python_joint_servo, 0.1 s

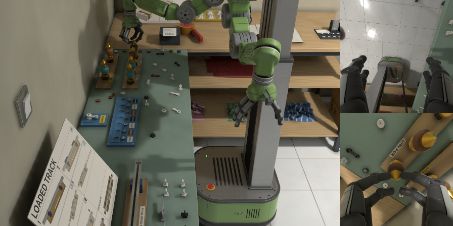R joints 16 20 21 66 129 136 72, 560 -330 100, 1 1 -100, 75 67 1, 17, tips 18 -17 131, 18 16 131, -18 13 130, -18 -12 130. L joints 94 -30 88 58 110 159 -160, 54 565 210, 0 0 -100, 100 7 0, 126, tips 18 74 147, 18 -74 147, -18 -74 147, -18 74 147. Torso joints 753. Base. Camera 348 1728 1016, 0 -83 -56, -100 0 -1
right.servo_j([0.275, 0.342, 0.369, 1.157, 2.260, 2.374, 1.248])
right.gripper.move(0.017)
right.move_thumb(0.018, -0.017, 0.131)
right.move_index(0.018, 0.016, 0.131)
right.move_middle(-0.018, 0.013, 0.130)
right.move_ring(-0.018, -0.012, 0.130)
left.servo_j([1.647, -0.515, 1.537, 1.016, 1.928, 2.777, -2.796])
left.gripper.move(0.126)
left.move_thumb(0.018, 0.074, 0.147)
left.move_index(0.018, -0.074, 0.147)
left.move_middle(-0.018, -0.074, 0.147)
left.move_ring(-0.018, 0.074, 0.147)
torso.move(0.753)
base.move(0.000, 0.000, 0.000)

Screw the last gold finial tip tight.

right.servo_j([0.287, 0.339, 0.319, 1.229, 2.234, 2.405, 1.754])
right.gripper.move(0.003)
right.move_thumb(0.018, -0.012, 0.129)
right.move_index(0.018, 0.008, 0.127)
right.move_middle(-0.018, 0.010, 0.128)
right.move_ring(-0.018, -0.008, 0.128)
